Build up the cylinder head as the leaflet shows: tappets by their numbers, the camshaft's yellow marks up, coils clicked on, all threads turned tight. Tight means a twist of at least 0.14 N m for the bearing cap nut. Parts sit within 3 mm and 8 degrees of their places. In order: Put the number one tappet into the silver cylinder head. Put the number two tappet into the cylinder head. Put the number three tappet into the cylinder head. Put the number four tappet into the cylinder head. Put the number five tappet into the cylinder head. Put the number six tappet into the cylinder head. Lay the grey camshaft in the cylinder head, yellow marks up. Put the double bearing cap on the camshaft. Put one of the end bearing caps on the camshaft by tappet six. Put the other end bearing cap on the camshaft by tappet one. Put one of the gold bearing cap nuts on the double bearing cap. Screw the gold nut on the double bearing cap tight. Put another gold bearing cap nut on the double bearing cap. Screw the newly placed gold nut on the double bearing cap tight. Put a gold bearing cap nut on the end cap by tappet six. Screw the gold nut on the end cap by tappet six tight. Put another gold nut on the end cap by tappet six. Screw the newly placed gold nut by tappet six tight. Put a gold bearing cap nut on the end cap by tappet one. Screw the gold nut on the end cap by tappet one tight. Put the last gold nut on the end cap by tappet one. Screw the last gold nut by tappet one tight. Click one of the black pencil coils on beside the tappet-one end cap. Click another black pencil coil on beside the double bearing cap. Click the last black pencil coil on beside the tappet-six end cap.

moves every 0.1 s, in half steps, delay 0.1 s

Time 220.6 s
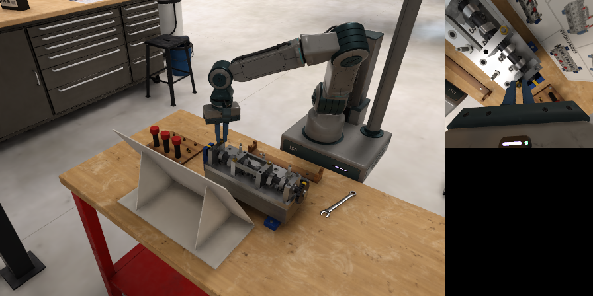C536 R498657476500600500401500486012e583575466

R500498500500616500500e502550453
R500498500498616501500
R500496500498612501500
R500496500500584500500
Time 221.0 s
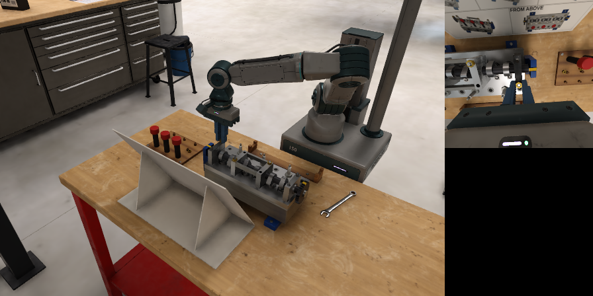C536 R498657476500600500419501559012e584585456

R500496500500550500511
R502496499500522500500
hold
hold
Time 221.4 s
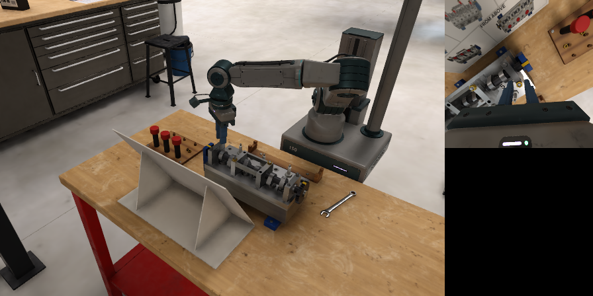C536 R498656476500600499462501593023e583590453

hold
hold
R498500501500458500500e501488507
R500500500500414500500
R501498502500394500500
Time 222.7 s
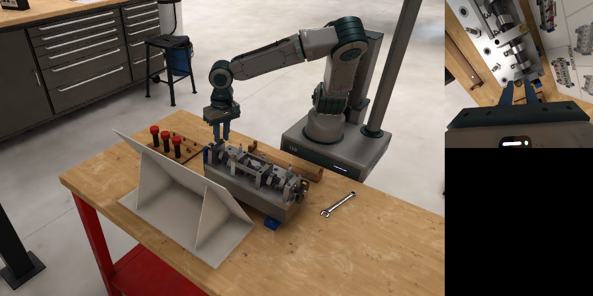C536 R499656476500600500422500438023e582569473

R500500500500382500500
R502500499500382500500
R500500500502382499500
R498500501502384499500e486484536
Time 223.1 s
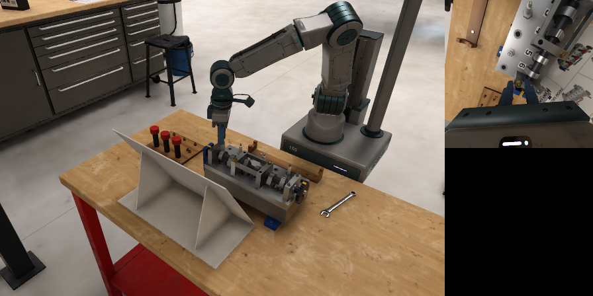C536 R499656476500600500500500400023e580563484

R500500500500384500500
R500500500500382500500
R501500502500382500500e488492526
R500500500502382499500
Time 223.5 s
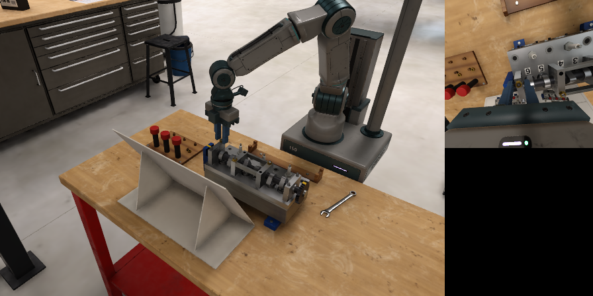C536 R499656476500600500577500437023e577559492

R502500499502382499500
R498500501500382500500
R498500501499382498500
R500500500499382498500
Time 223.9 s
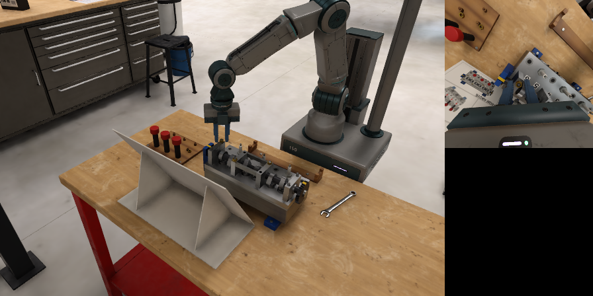C536 R499656476500600500600500509023e574558497

R500500500500392500477e493498514
R500500500500432500500
hold
hold
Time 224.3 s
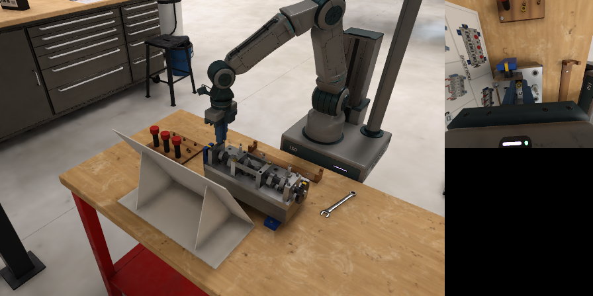C536 R498656476500600500559500581013e572557501

R502500499500500500500
hold
hold
R502500499500536500500
R502500499500572500500
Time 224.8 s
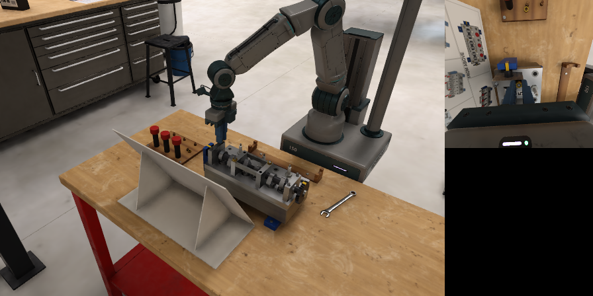C536 R498656476500600500560500580012e572557501

R502500499500596500500
R502500499500610500500
R502500499500618500500e512506474
R502500499500618500500
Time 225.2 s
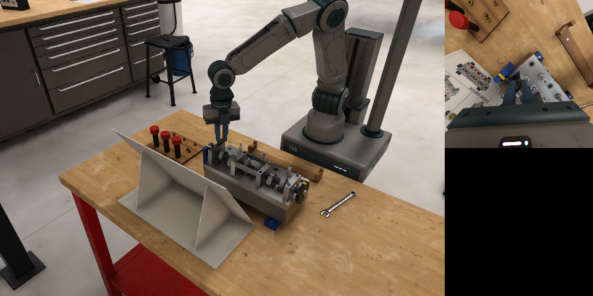C536 R498656476500600500599500517012e574558498

R500500500500618500500
R499500498501618502500
R499500498501618502500e514512464
R499498498498618501500
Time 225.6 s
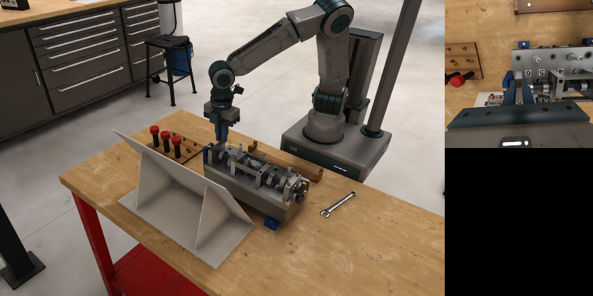C536 R499656476500600500575500434012e576560492

R499498498498618501500
R499498498498618501500e514518458
R499498498500618503500
R497498500501618502500
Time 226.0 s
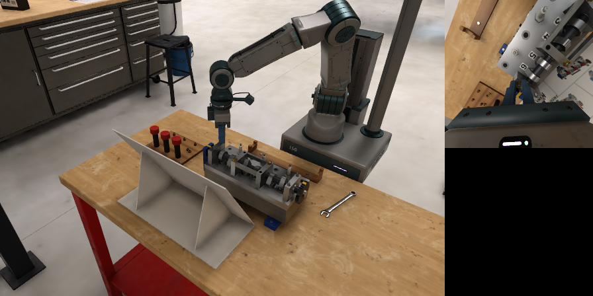C536 R499657476501600499507499400012e579563484

R498498501498618501500e513528451
R498496501498618501500
R498496501501616502500
R498496501501616502500
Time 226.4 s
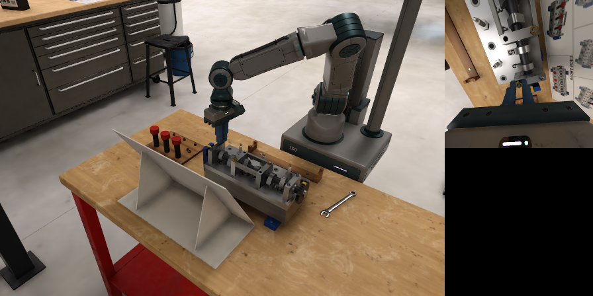C536 R499657476500600499420500441012e582569474

R500496500500618500500e509542450
R500496500500618500500
R501496502501618502500
R501496502500618503500e505550454
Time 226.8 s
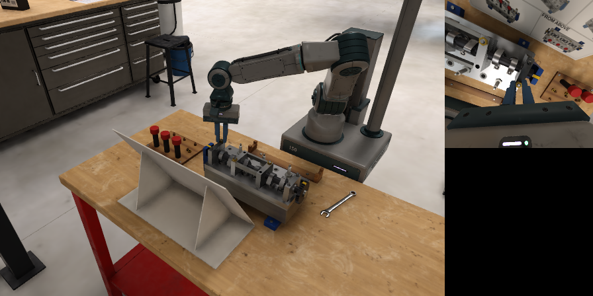C536 R498657476500600500403501525012e583578463

R501494502498618501500
R501494502500618500500
R503494500500618500500e497552463
R503494500500612500500
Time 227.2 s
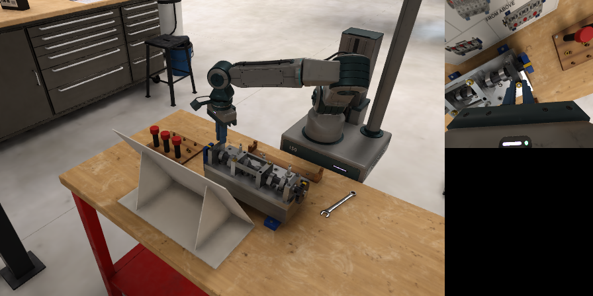C536 R498657476500600500459500591012e584588454

R502494499500582500500
R502494499500550500511
R502494499498522501500
R503500500500506500500
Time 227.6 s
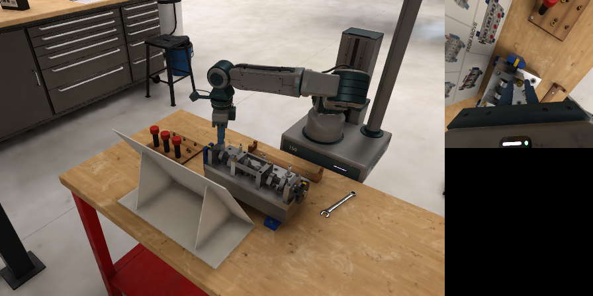C536 R498657476500600500509500600023e583596449

hold
hold
hold
R498500501500456500500
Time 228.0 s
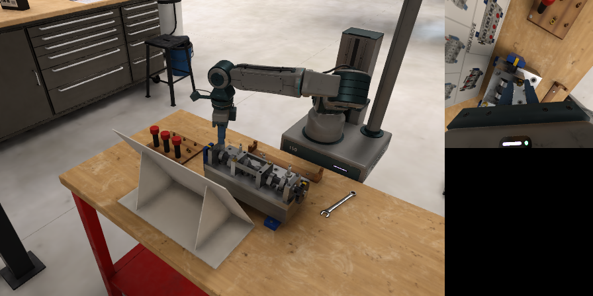C536 R499657476500600500512500599023e583596449

R498500501500410500500e504466520
R501498502500390500500
R500500500502386499500
R500500500502384499500e502452536
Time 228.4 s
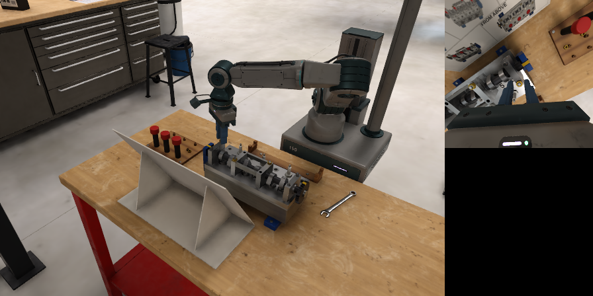C536 R499657476500600499459500591023e584590453

R498500501500382500500
R500500500500382500500
R501500502500382500500e498456544
R500500500500382500500
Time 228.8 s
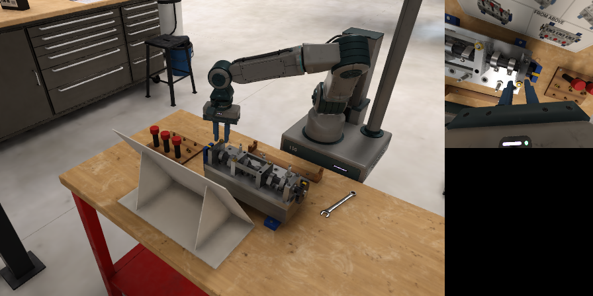C536 R498657476500600500401500515023e584579462

R500500500500382500500
R498498501500384500500
R500500503502384499500e490466546
R500500500502382499500
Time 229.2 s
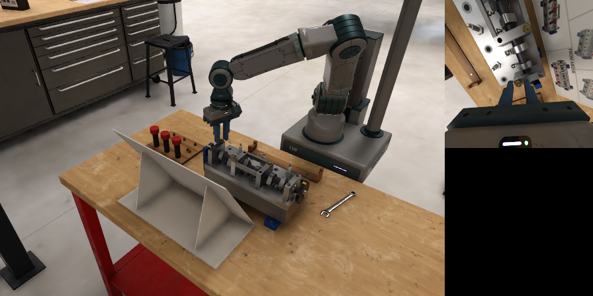C536 R498657476500600499419500442023e582569473

R500500500500382500500
R500500500500382500500e490476543
R500500500500382500500
R500500500500382500500
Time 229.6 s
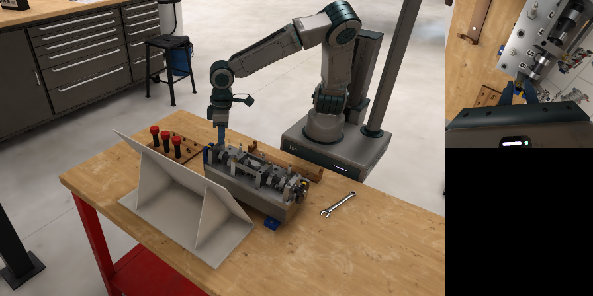C536 R498657476500600500506500400023e579563483

R500500503500384500500e488486535
R500500500502384499500
R500500497502382499500
R500500500500382500500
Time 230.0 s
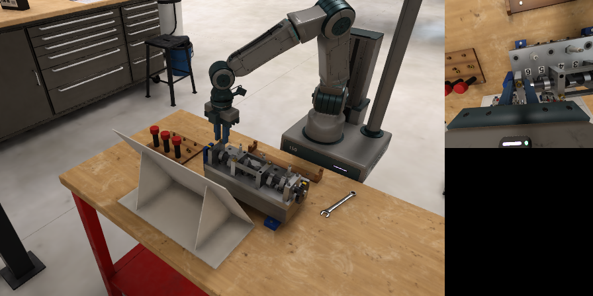C536 R499657476500600500581500441023e577560490

R500500503500382500500
R500500500500382500500e492494521
R500500500500392500477
R500500500500432500500
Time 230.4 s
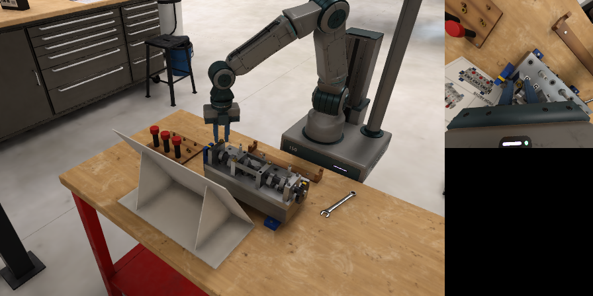C536 R498657476500600500597500526023e574558497

R500500500500476500500
hold
hold
hold
R500498500500530500500
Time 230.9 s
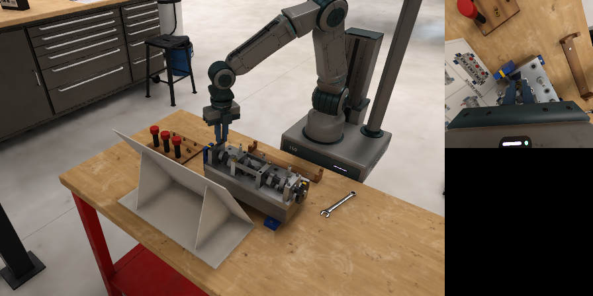C536 R498657476500600500590500544012e573558498

R500498500500562500500
R500498500500588500500
R500498500500606500500
R500498500500616500500e513508470
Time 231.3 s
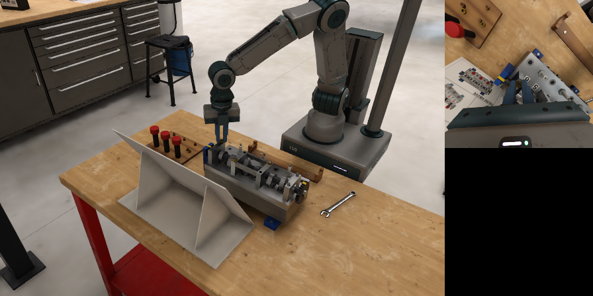C536 R498657476500600500600500505012e574558496

R500498500498618501500
R500498500498616501500
R500498500500616500500
R500498500500618500500e515516460
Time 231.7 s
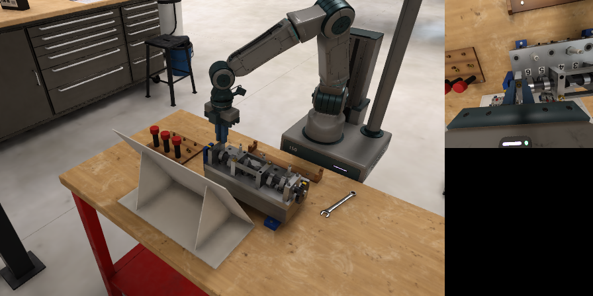C536 R499657476500600499568500427012e577560490

R500496500500618500500
R500496500501616502500
R500496500501616502500e514524456
R500496500500616500500
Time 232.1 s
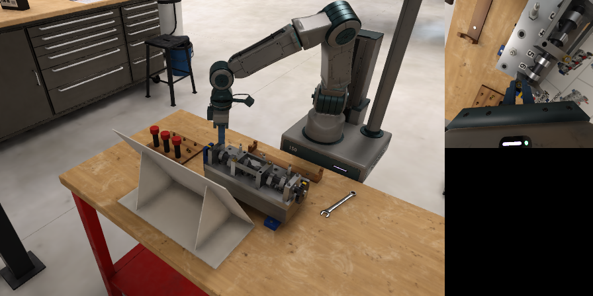C536 R499657476500600500486500401012e580564482

R500496500498616501500e513530451
R500496500500616503500
R500494500501618502500
R500494500500618500500
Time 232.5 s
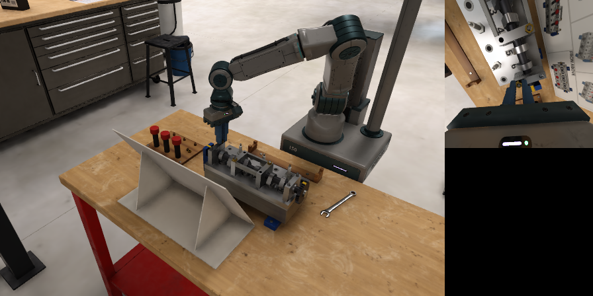C536 R499657476500600500415500448012e582571471

R500494500498616501500e508544451
R500494500500616503500
R500494500501616502500
R500494500500616500500
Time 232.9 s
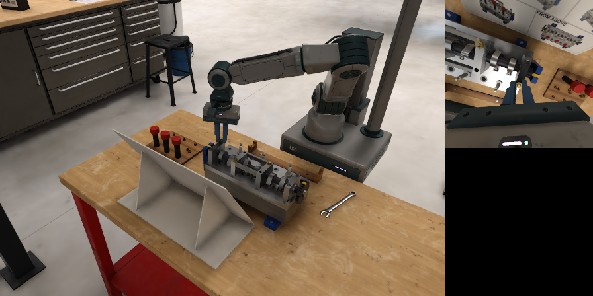C536 R498657476500600500406500533012e584580461

R500494500498616501500e500550460
R502494499498616501500
R502494499501612502500
R502492499500584500500
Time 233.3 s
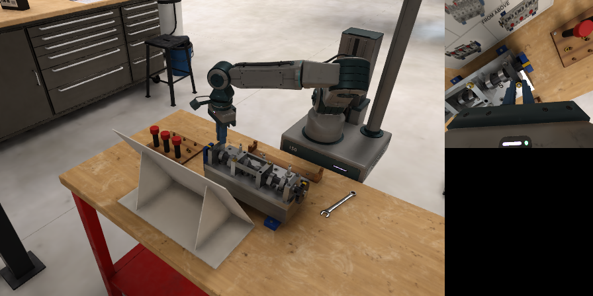C536 R498657476500600499465501594012e583591452

R502492499498550501511e499522487
R502492499498522501500
hold
hold
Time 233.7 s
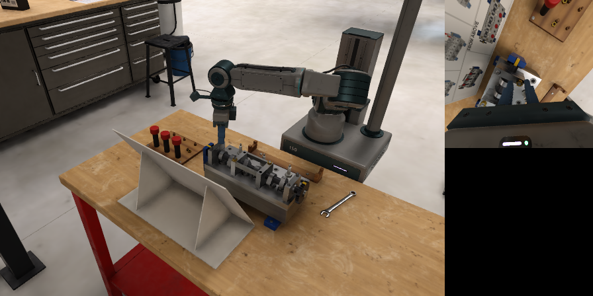C536 R499656476499600499508501600023e583596449

hold
hold
R500502500502456499500
R500502500502412499500
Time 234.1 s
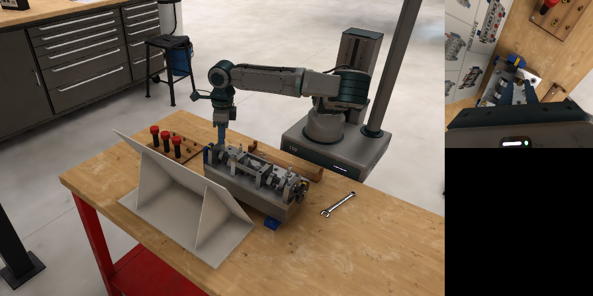C536 R498657476500600500504500600023e583596449

R500500503500392500500e505454530
R500500503500386500500
R500500500502382499500
R500498500502382499500e502452538
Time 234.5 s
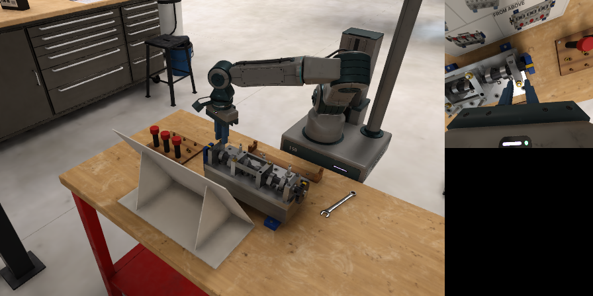C536 R498657476500600500430500571023e584587455

R500498500500382500500
R500500500500382500500
R501500502500382500500e495456546
R500500500500382500500
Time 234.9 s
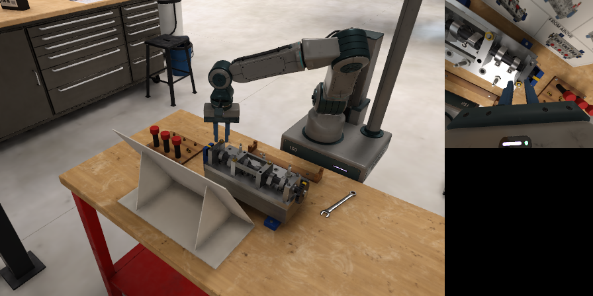C536 R498657476500600500401500489023e583576465

R500500500502382499500
R498500501502382499500e488466547
R500500500500384500500
R500500500500384500500
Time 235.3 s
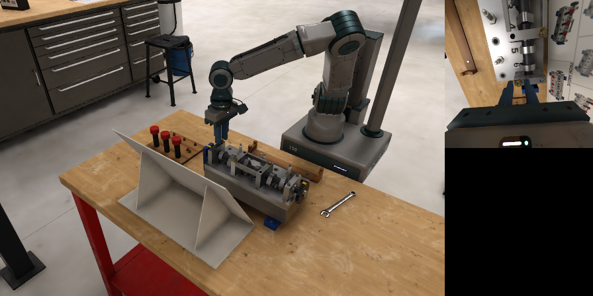C536 R498657476500600500446500416023e581568475

R501500502500382500500e487478543
R500500500502382499500
R500500500502382499500
R498500501500382500500
